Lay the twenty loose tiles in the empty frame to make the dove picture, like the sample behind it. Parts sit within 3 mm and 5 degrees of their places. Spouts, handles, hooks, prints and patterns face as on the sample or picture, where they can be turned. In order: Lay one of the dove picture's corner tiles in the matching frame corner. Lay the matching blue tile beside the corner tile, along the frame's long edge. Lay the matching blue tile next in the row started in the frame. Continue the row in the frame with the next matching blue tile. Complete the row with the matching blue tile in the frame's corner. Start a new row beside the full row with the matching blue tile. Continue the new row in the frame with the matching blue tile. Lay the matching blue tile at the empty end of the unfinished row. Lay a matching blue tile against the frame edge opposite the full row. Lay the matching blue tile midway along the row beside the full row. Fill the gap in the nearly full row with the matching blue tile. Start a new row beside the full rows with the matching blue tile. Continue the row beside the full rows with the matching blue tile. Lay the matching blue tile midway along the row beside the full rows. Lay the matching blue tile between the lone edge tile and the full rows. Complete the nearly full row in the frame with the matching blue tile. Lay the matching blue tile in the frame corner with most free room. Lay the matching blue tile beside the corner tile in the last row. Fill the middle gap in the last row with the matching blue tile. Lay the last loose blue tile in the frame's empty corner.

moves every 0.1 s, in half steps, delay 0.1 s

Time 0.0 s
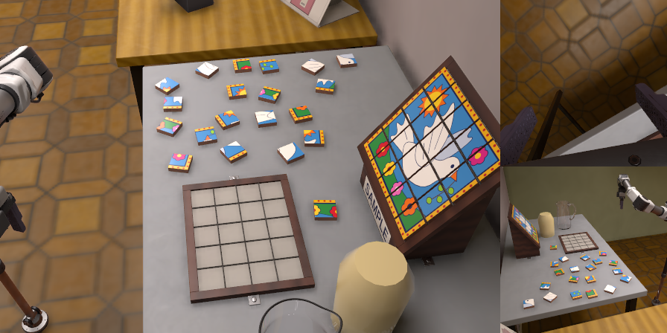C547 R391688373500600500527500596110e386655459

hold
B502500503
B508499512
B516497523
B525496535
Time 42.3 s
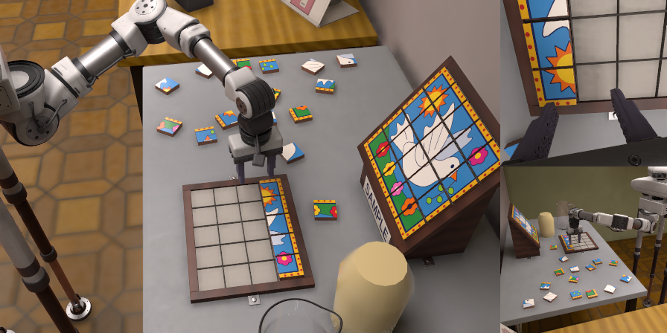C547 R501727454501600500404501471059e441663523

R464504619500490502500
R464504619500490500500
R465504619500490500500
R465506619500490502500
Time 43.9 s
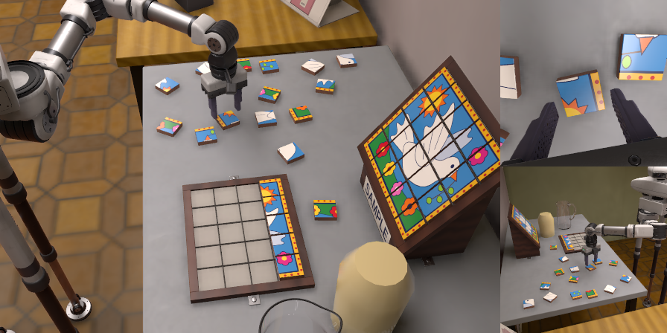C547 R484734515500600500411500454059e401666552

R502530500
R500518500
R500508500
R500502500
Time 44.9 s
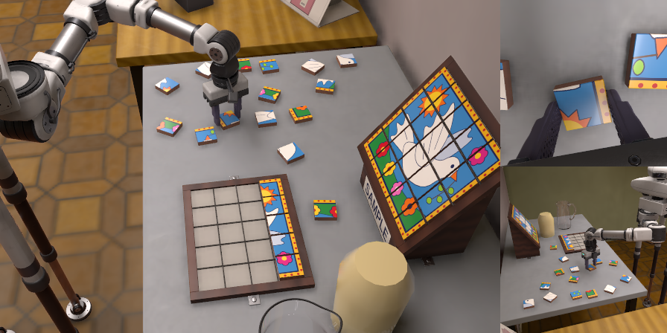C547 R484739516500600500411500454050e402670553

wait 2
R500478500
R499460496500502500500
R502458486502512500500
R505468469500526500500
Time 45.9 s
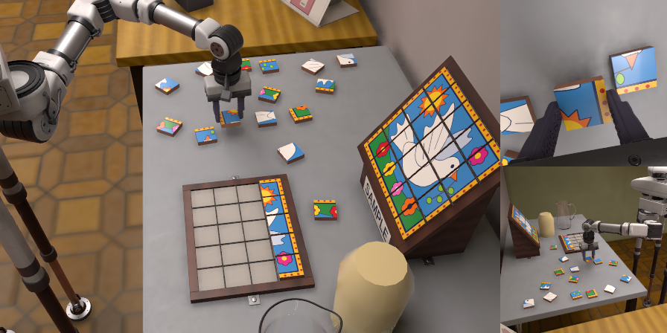C547 R487730504500600500401500485050e408666550

R519494402500582498500
R521498402500580500500
R519500402500580500500
R519500402500580500500
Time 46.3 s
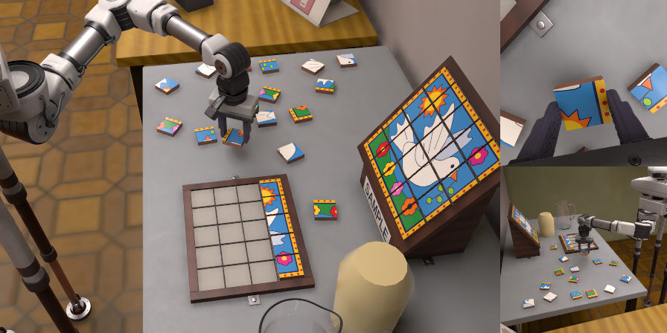C547 R491728481500600500413499549050e426669541

R519502402498582498500
R520504404498580500500
R519508410500574500500
R516510419500566498500
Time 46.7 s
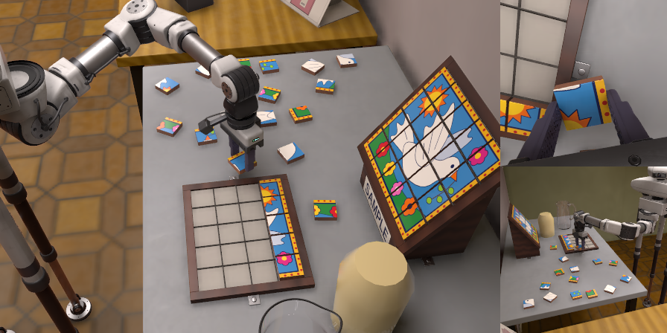C547 R495729460499600500456500590050e440673529

R513510439500550498500
R509510464500532500500
R504508483500514500500
hold
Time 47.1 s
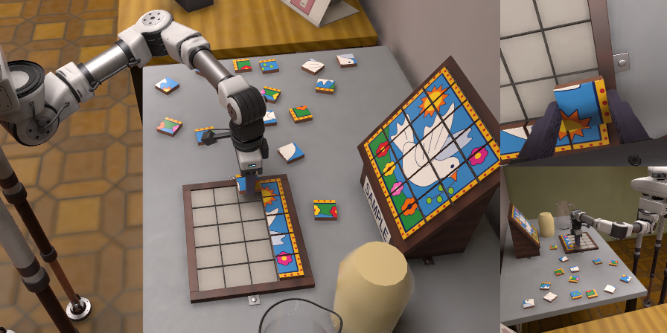C547 R497731449500600500485500599050e445675523

hold
hold
R502510502
R502522502
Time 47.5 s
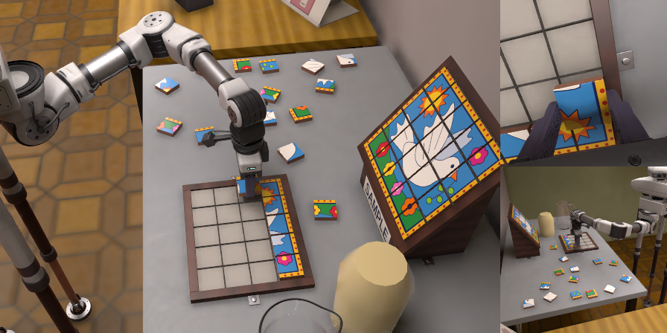C547 R497731448500600500487500599050e445675523

R502526502
R500520500500502500500
R500512500
R500508500500500500510
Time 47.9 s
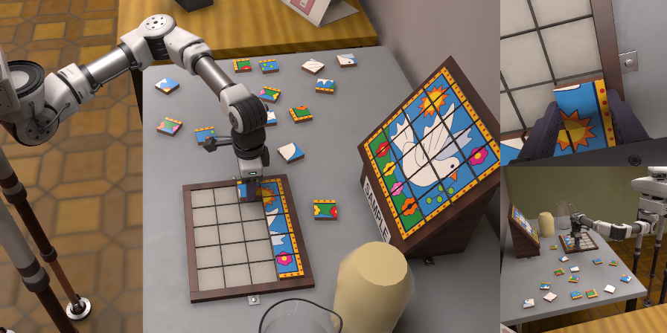C547 R498736449500600500487500599050e446677523

R500504500500500500509
R500502500
hold
hold
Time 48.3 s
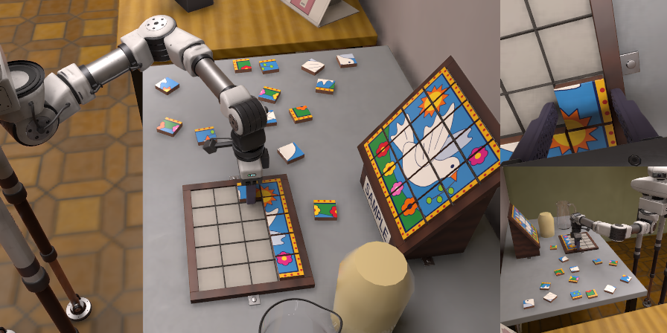C547 R498737449500600500488500599059e446678523

hold
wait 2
R500484500
R498470502
R490468516500496500500
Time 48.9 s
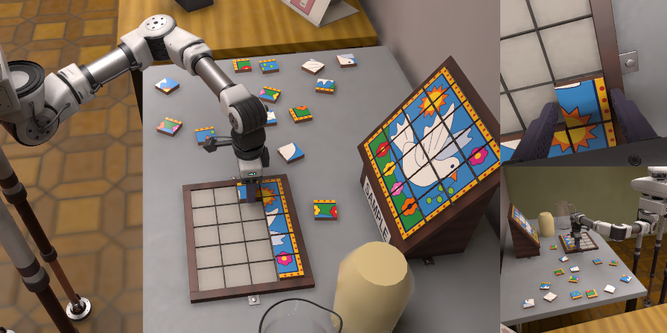C547 R498735449500600500488500599059e446677523

R481476535500492500500
R465482562500488500500
R452484584500484500500
R444486598500480500500
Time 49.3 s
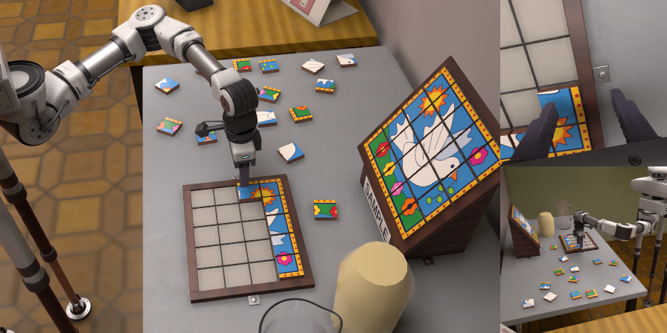C547 R491729461500600500479500598059e436674534

R443488602500478502500
R441492604502480502500
R441494606502480502500
R441496606500478500500
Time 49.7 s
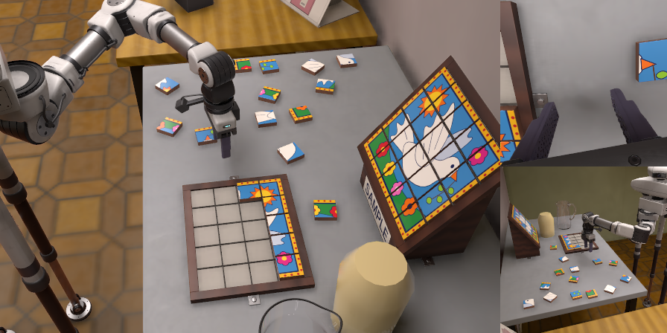C547 R480727480500600500466500594059e421673545

R441498604500478500500
R441500604500480502500
R441500604500480502500
R441502604500478500500e386506521
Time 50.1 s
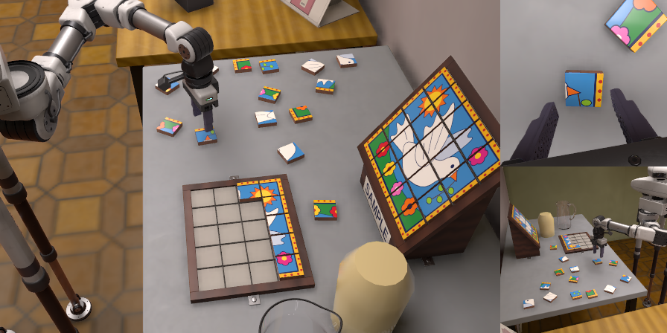C547 R466727506500600500450500587059e391675557

R441502604500478500500e389504513
R441502604500480502500
R441504604502480502500
R441506604502478500500
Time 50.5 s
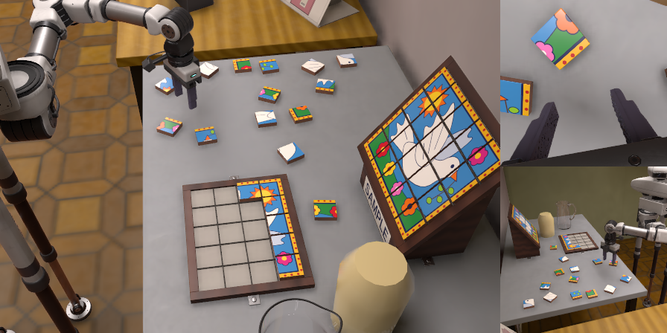C547 R455727525500600500439500579059e373676559

R443508604500478500500
R446508597500482500500
R452510586500484500500
R465512562500488500500
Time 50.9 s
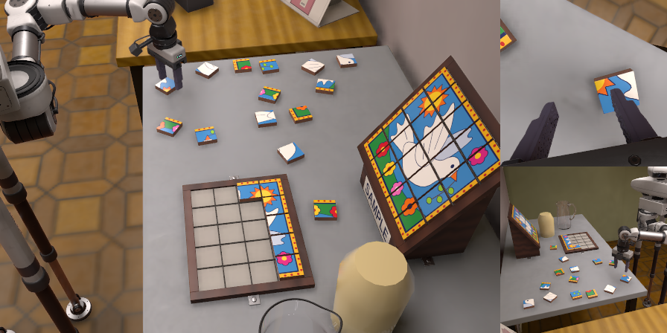C547 R443729547500600500428501569059e355679557

R477512538500492502500
R491506518502496502500
R497502507
hold
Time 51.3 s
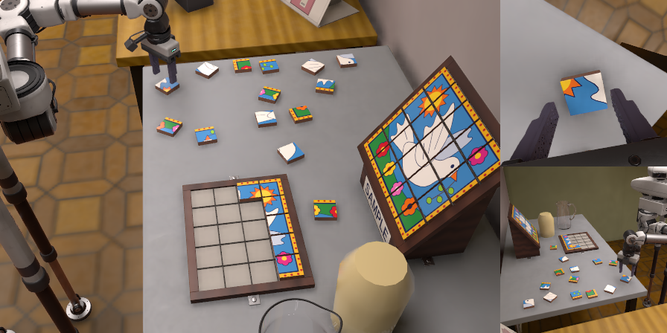C547 R439731554500600500424500565059e349681556

hold
R502518502
R505536505
R505538503
R502528502
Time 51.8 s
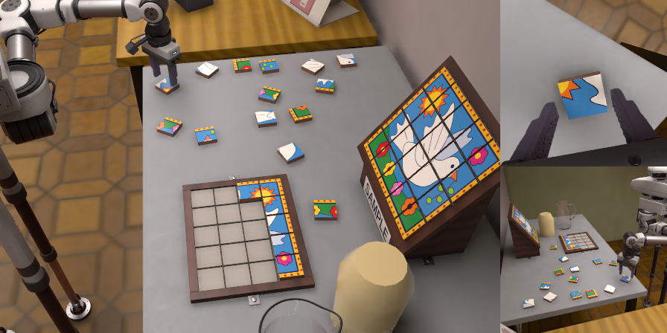C547 R439735555500600500424500565059e349682556

R500518500
hold
R500502500
R500500500500500500487
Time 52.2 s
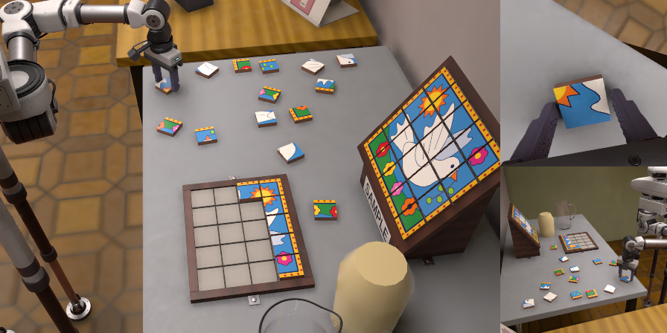C547 R440739555500600500424500566059e349684556

hold
hold
hold
hold
hold
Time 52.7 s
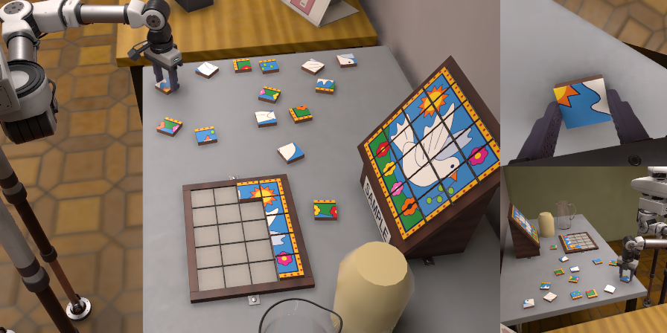C547 R440739555500600500424500566050e349684556

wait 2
R500478500
R499460496
R507460483500492500500
R517472465500480500500
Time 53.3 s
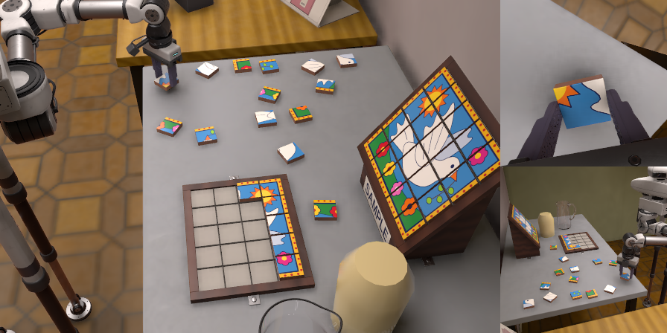C547 R440733553500600500423500564050e349681556

R533480438502464500500
R544482414502450500500
R551484399502442500500
R552486393502438500500
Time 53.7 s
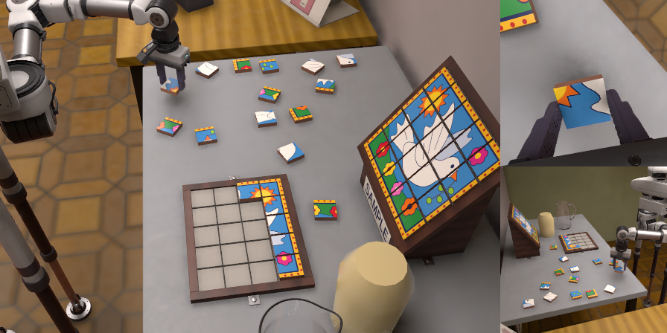C547 R449729537500600502406499535050e361674557

R554488393502438498500
R554490393502436498500
R554494393502436498500
R554496393502436498500
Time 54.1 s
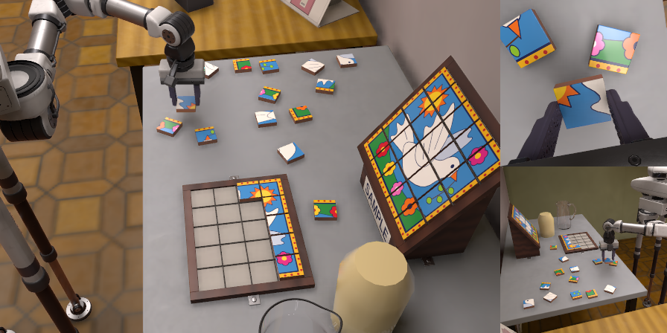C547 R460727514499600504401500489050e381665556

R554498393501436496500e610490479
R554498393501436496500e615502472
R554500393501438496500e618502462
R554500393502438498500e619510456
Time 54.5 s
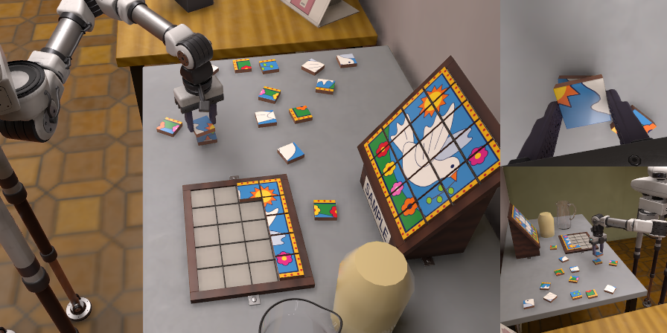C547 R470726493499600505413502451050e399663552

R554502393503436495500e613502444
R556502392503436495500
R556502392503436495500e602504428
R554502393501436494500e598518424
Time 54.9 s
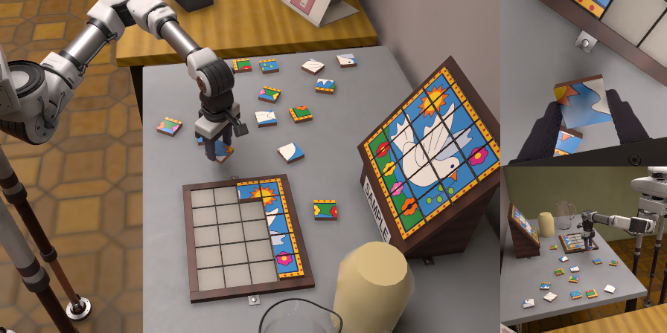C547 R482727470498600508444506417050e424662539

R554506393501438494500e588508416
R553506395503438493500e579494405
R549506399503442493500
R545506412503448495500
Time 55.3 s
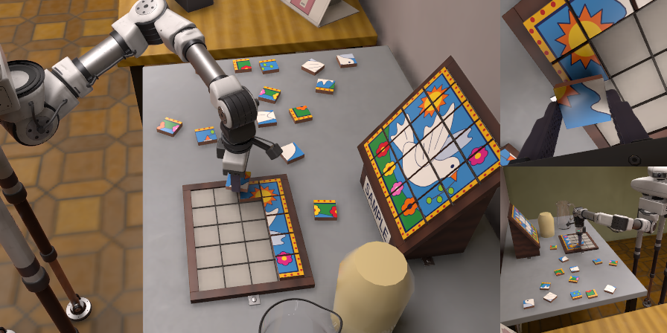C547 R493728447498600510487509401050e443664521

R535508436501462496500
R520508460499476496500
R509504482500488498500
hold
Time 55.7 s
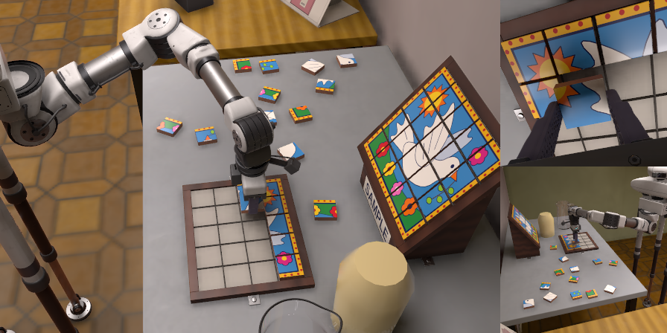C547 R499730435498599510513510401050e452664506

hold
hold
hold
R500512502
R500524502
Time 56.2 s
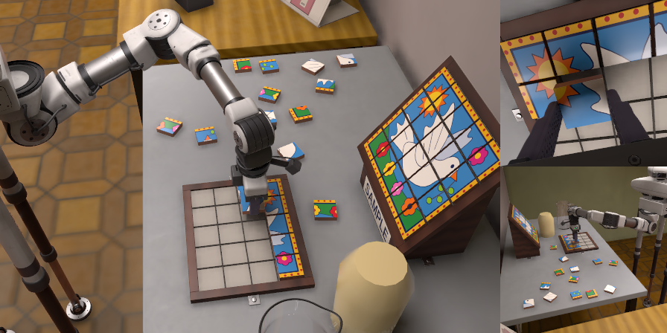C547 R499730435498599510513511401050e452664506

R500526500
R500520500
R500514500
R500510500500500500510
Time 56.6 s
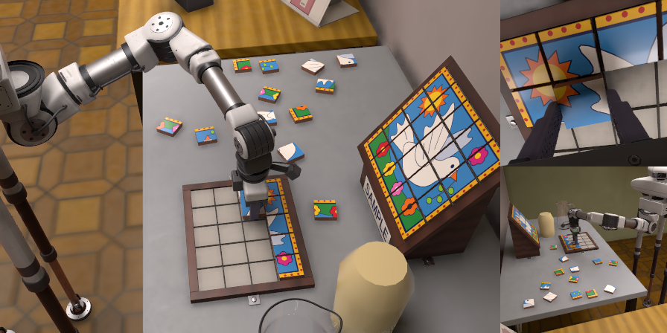C547 R499735435498599510513511401050e453666506

R500504500500500500509
hold
hold
hold
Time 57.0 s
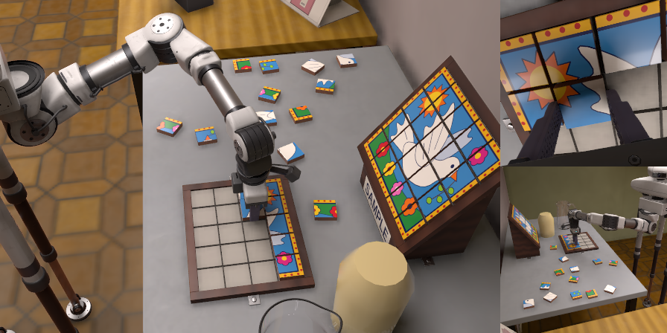C547 R499736435498599510513511401053e453666506

hold
hold
hold
R500486500
R498470502
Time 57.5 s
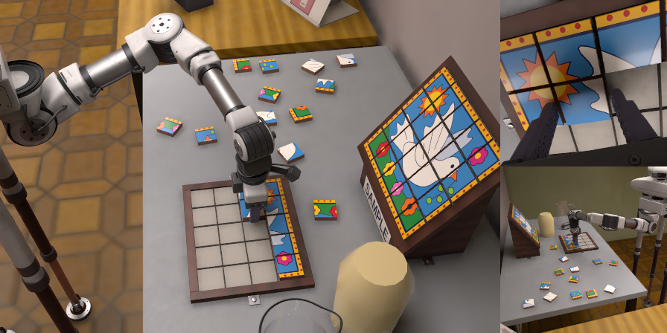C547 R499735435498599510513511401059e453666506

R493464517
R483470537498498500500
R470476565496496499500
R457482591496496499500e441494590
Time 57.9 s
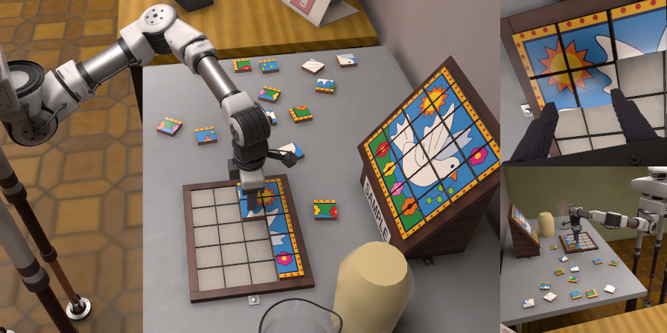C547 R497729440499600509514510401059e450663510

R452486607496496499500e433522603
R450492611496496501500e423528603
R448498613496494501500e411518594
R446500613496494501500
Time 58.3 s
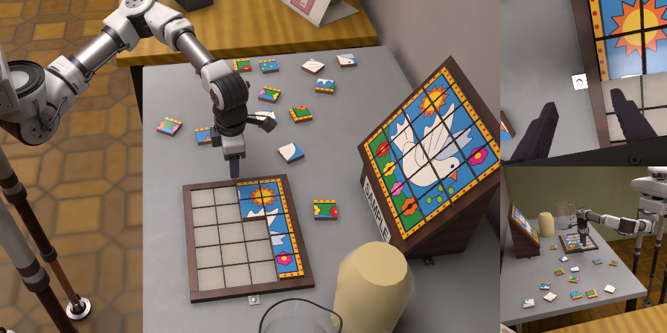C547 R487726463499600506517506402059e436665530

R446504613496494499500
R450508611496496499500
R453512604496496501500
R457514591496496501500
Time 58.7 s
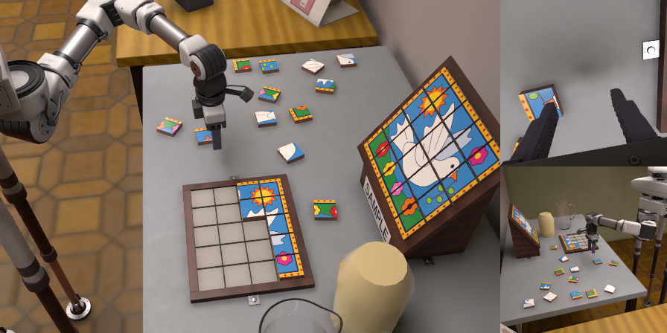C547 R476727487501600502521502402059e413668548

R468518568
R480520543498498500500
R493514519
R499506506
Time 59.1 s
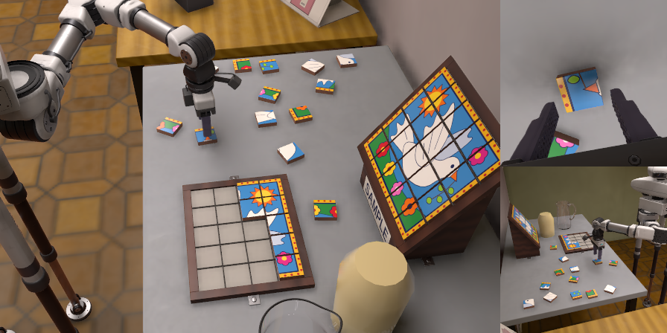C547 R470731500500600500523499403059e397672555

hold
hold
R500520500
R502538500
R502540500
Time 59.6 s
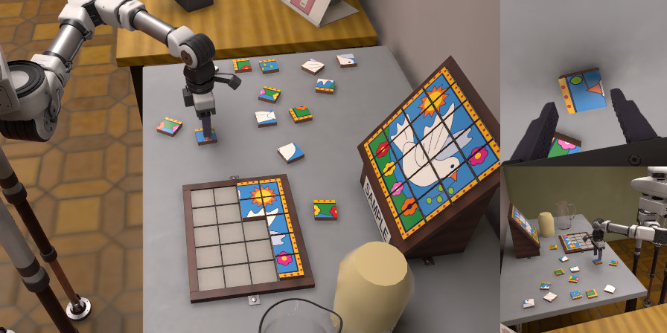C547 R470732500500600500523500403059e397673555

R500530502
R500516500
R500508500
hold
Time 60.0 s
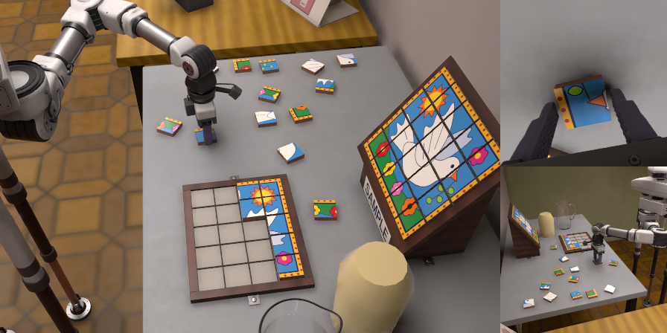C547 R470739500500600500523500403059e398676556

hold
R500500500500500500487
hold
hold
hold
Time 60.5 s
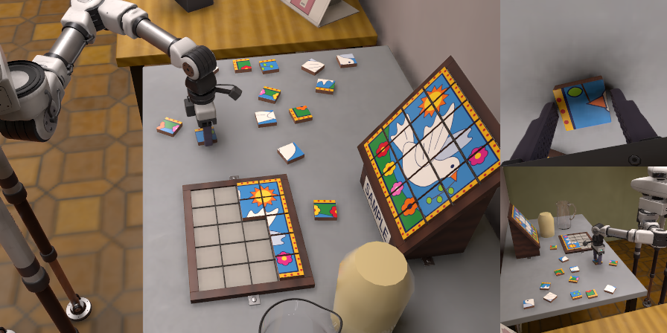C547 R470739500500600500523500403056e398676556

hold
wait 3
R500478500
R500460498500502500500
R504460485500512500500
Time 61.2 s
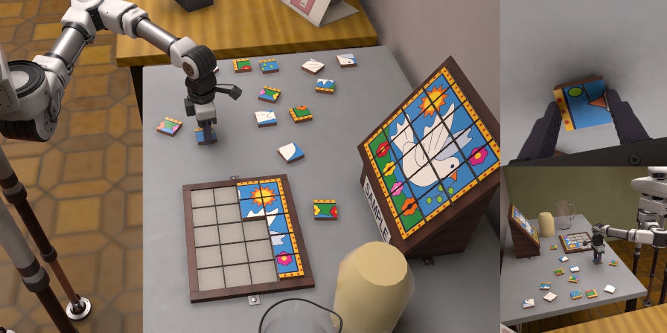C547 R470736500500600500522500403050e398674555

R509472468500528500500
R520482444500550502500e554502484
R525484425500566500500e573508475
R529486411500576500500
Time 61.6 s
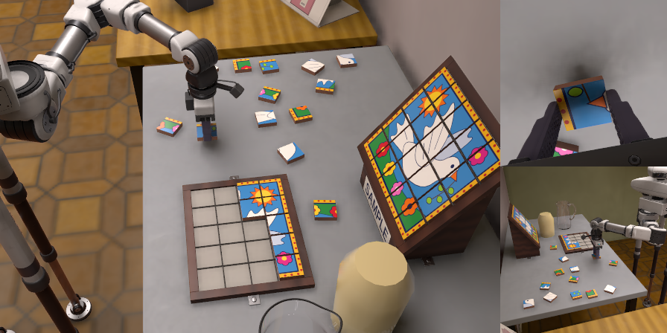C547 R473731491500600500496500400050e408673552

R532486406500582500500
R532490404500584500500
R532492406500584498500
R532494406500584498500
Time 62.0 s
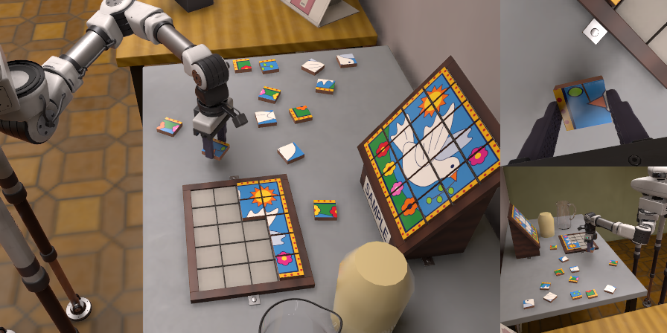C547 R479728474500600500446500416050e422674545

R532496404498584500500
R532498404498584500500
R532498406500584500500
R532500406500584498500
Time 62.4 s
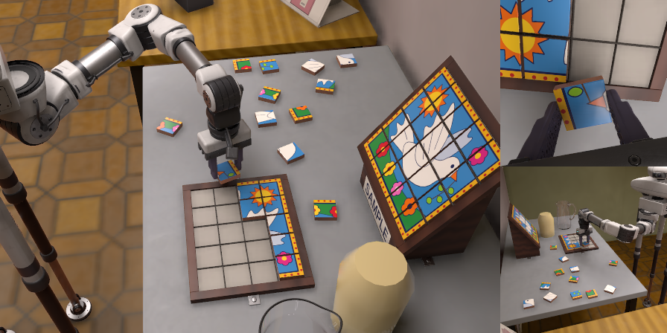C547 R485728454499600500407499463050e439676531

R532500404500584498500
R532502404500584498500
R532502404500584500500
R530502406498584500500
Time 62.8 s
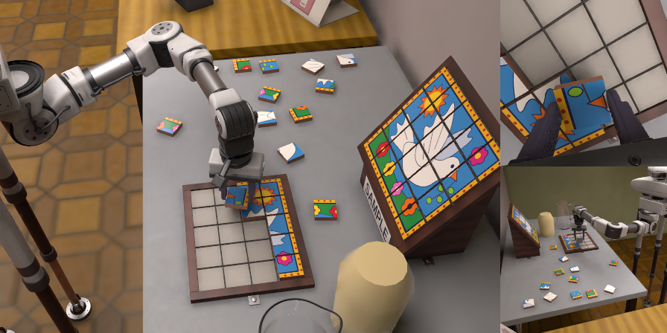C547 R493728431500600500405500532050e455678509

R530502406498586498500
R532504404500586498500
R532506404500584498500
R529508411498578498500
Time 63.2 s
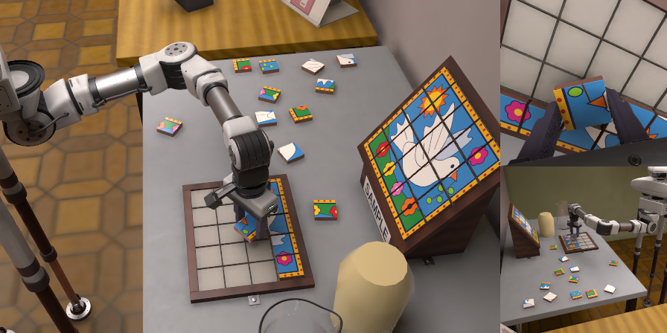C547 R499728413500600500436499577050e461679495

R527508423498568498500
R520508444500550498500
R513508464500532498500
R505506483500516500500
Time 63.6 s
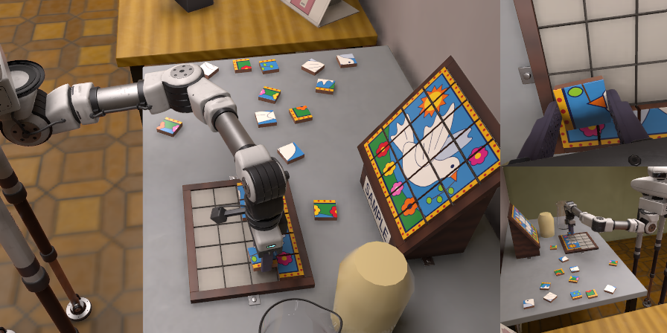C547 R504730396500600500480500598050e464681478

R501502496500506500500
hold
hold
R498512500
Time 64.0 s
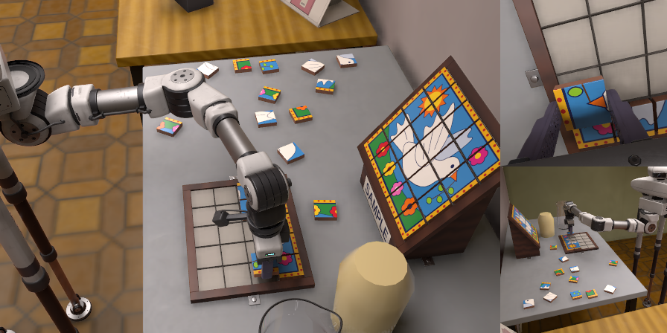C547 R505731394500600500488500599050e464682475

R498524498
R498526500
R498520500
R498514500
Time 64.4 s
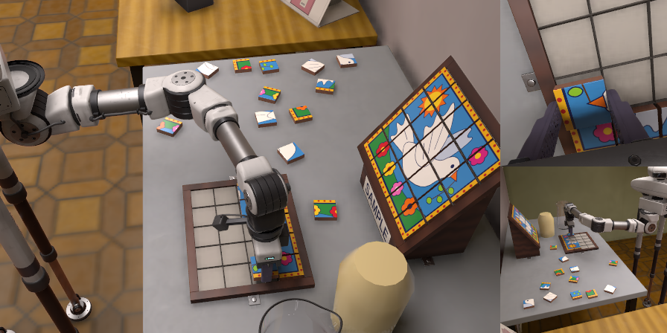C547 R504735394500600500488500599050e464684476

R500510500500500500510
R500506500500500500509
R500502500
hold
